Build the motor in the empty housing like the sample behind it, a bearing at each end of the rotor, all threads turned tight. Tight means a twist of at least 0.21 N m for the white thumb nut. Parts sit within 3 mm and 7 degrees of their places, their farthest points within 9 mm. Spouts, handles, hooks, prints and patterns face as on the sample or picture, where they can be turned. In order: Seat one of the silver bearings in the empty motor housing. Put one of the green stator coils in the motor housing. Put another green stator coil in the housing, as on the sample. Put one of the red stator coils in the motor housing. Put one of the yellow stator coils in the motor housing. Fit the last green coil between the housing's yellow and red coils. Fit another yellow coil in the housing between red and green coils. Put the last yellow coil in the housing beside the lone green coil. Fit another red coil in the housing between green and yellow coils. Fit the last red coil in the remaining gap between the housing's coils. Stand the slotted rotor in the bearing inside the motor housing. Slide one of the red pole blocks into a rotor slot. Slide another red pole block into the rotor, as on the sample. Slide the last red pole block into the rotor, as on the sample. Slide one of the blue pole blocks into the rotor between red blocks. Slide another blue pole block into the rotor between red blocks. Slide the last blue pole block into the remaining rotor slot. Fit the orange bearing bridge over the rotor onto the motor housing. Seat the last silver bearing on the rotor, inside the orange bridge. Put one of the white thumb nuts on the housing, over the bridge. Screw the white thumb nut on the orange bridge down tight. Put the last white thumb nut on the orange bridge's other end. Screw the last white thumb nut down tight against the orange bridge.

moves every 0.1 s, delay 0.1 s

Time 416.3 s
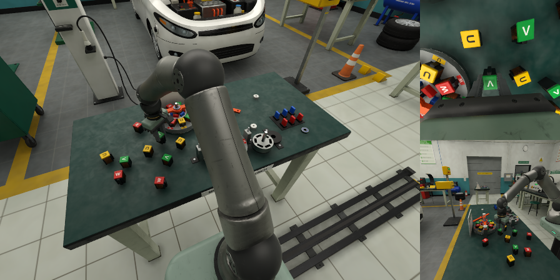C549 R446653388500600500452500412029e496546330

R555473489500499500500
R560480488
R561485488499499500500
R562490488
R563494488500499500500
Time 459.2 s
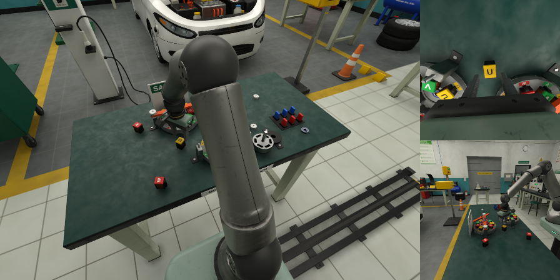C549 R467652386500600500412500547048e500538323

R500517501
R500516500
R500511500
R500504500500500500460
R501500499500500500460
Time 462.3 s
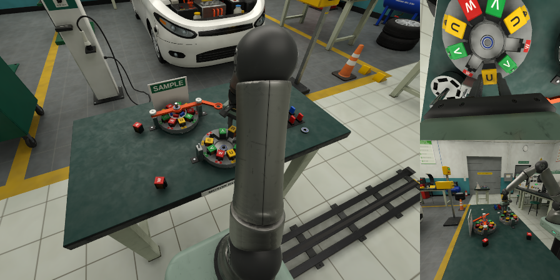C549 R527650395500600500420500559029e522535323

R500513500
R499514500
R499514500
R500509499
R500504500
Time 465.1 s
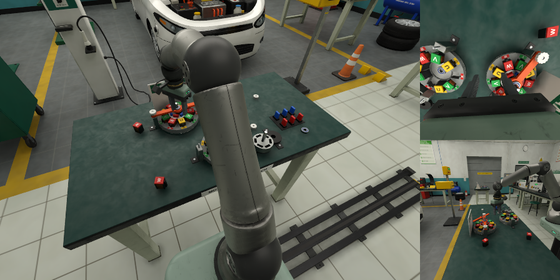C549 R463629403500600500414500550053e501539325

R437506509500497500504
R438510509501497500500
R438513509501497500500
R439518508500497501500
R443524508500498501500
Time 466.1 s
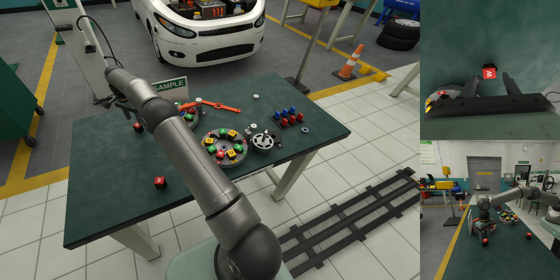C549 R411651409500600500410500543057e468581340

hold
hold
hold
hold
R500507500
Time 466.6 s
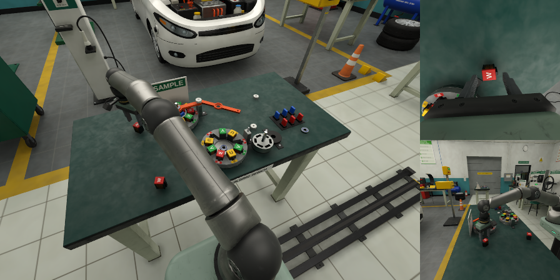C549 R411652410500600500410500543057e468582340

R500514501
R500518501
R500516500
R500511500
R500505500500500500460
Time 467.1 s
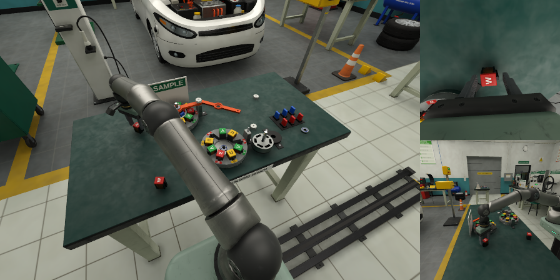C549 R411660410500600500410500543057e467584341

R500501500500500500460
R500499500500500500460
R500499500500500500490
R500498500500500500490
R500492500500500500490
R501482500
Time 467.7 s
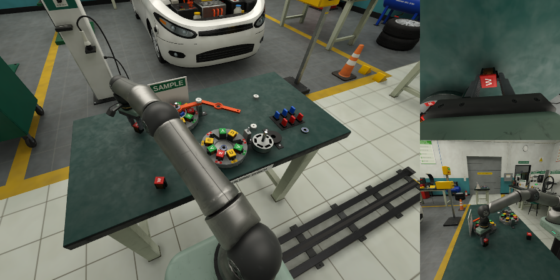C549 R411660410500600500410500543039e467585341

R504466499
R509453498
R521448496500502500500
R534450494500504500500
R545457492499505500500
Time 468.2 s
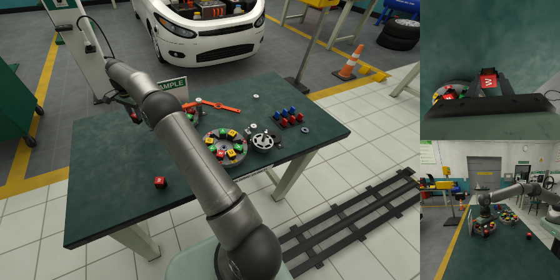C549 R415641409500600500410499544039e472572338

R552465490499506499500
R557474489500507499500
R559480488500507500500e537459480
R560486488500507500500
R561492488499507500500
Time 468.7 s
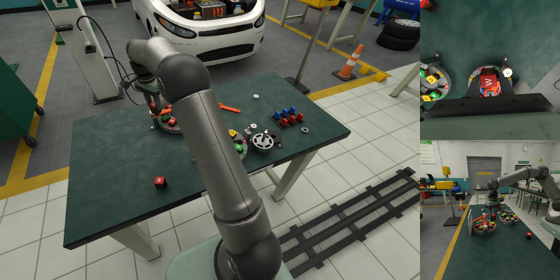C549 R444624404500600500416499554039e490546328

R561498487499507499500
R561503488500507499500
R561509488500507500500
R559515488500506500500
R556524489500506500500
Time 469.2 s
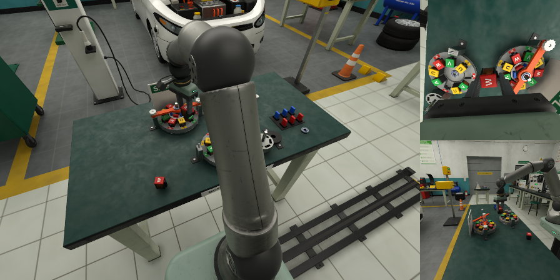C549 R478624397500600500424500565039e506533317

R550531490500506500500
R539538493499504499500
R527541495499503499500
R513533497
R505520499
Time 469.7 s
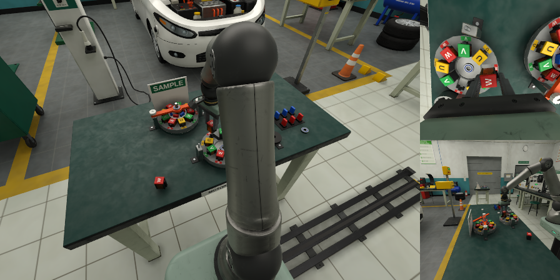C549 R502643392500600500430500572039e513533319

R501509500
hold
hold
hold
R499504500
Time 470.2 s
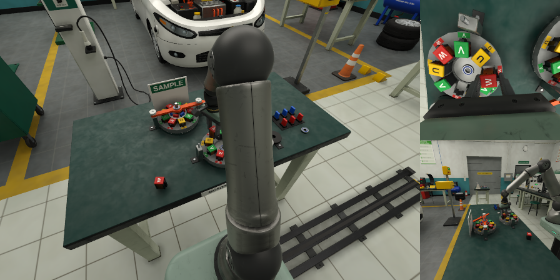C549 R504649392500600500431500572039e512534321

R499510499
R499514499
R500514500
R500514500
R500513500500501500500
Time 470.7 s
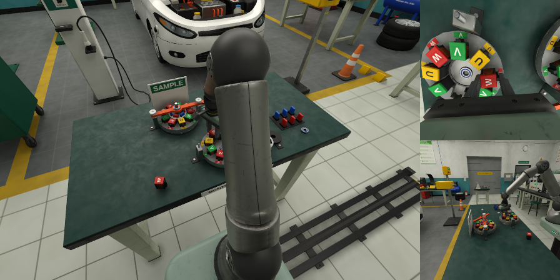C549 R503654392500600500431500572039e512536324

R500508499
hold
hold
R500502500
R500501500500500500510
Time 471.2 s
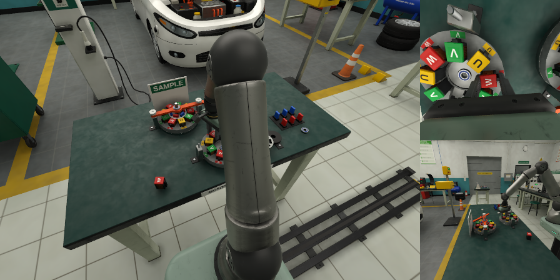C549 R503656392500600500431500573039e511537325

R499501500500500500507
R500499500
R500492500
R500484500
R498474498
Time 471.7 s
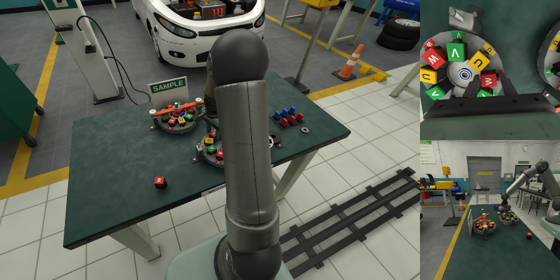C549 R503654392500600500431500573046e512537324

R495467494500502500500
R485468483500507500500
R474474470499512500500
R465481460499515500500
R461488455500517500500
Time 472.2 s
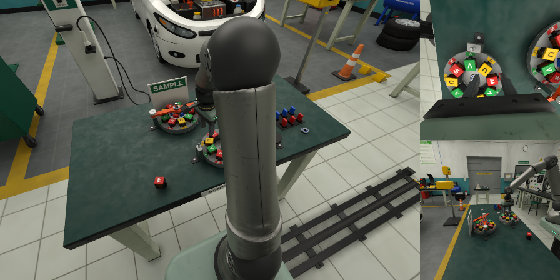C549 R495639382500600500442500581046e511529312

R460494454500518500500
R460499453499518500500
R460503454499518500500
R459506454500518500500
R460511454500518500500
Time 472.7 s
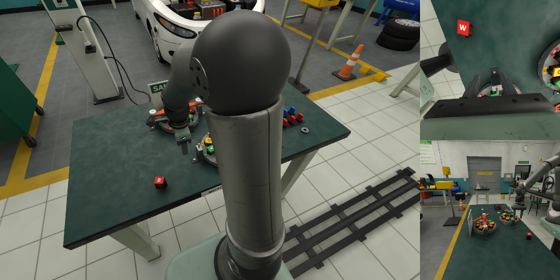C549 R473637356500600500472500596046e508523295

R462516456500517500500
R467523462499515500500
R473528470499512500500
R484525482500507501500
R494518492500503501500
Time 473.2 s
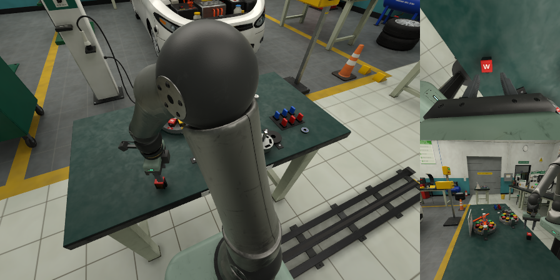C549 R455649336501600500499500600046e500524292

R499509498
hold
hold
hold
R500507500
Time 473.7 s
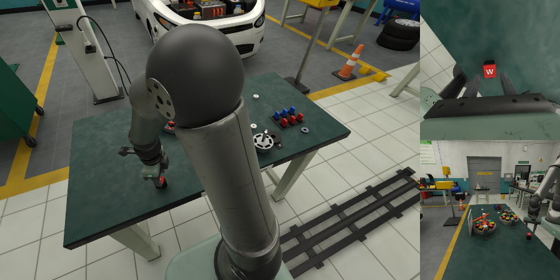C549 R454652335500600500500500600046e497525293

R500514500e494505510
R500517500
R500515500
R500510500
R500504500500500500460
